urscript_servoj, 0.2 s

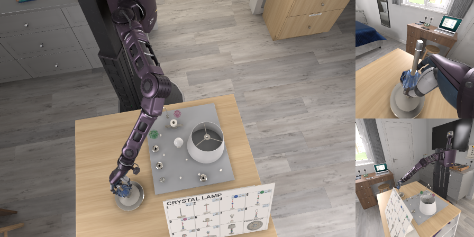R joints 90 46 134 74 -39 -4 -24, 199 -734 152, 31 -41 -86, -80 -60 0, 33, tips 13 8 105, 13 70 105, 5 37 53, -9 36 47, -18 35 42. Torso joints 723. Base. Camera 499 -845 1248, -14 40 -91, 96 27 -3
servoj([1.5626, 0.7988, 2.3367, 1.2849, -0.6816, -0.0763, -0.4218])
rq_move(152)
set_thumb([0.013, 0.008, 0.105])
set_index([0.013, 0.070, 0.105])
set_middle([0.005, 0.037, 0.053])
set_ring([-0.009, 0.036, 0.047])
set_little([-0.018, 0.035, 0.042])
set_torso([0.723])
set_base([0.000, 0.000, 0.0000])

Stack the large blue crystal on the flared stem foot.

servoj([1.4243, 0.8062, 2.4279, 1.1927, -0.6481, -0.0556, -0.3944])
rq_move(200)
set_thumb([0.015, 0.028, 0.102])
set_index([0.014, 0.052, 0.103])
set_middle([0.005, 0.037, 0.054])
set_base([0.000, 0.000, 0.0005])
